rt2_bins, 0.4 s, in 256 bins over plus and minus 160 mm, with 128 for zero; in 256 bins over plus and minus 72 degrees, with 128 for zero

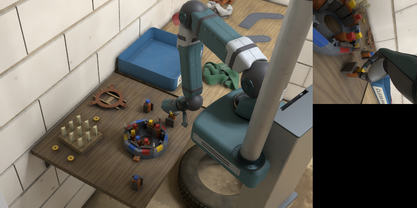R 465 -72 73, 19 -43 -88, 92 40 0, 2, tips 16 34 124, 17 58 125, 7 43 67. Base. Camera -327 785 1214, 53 -50 -68, -66 -75 5

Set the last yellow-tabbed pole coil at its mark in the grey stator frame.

0 99 136 133 106 118 149 255 128 128 128 128 128 128 128 129 126 128 128 128
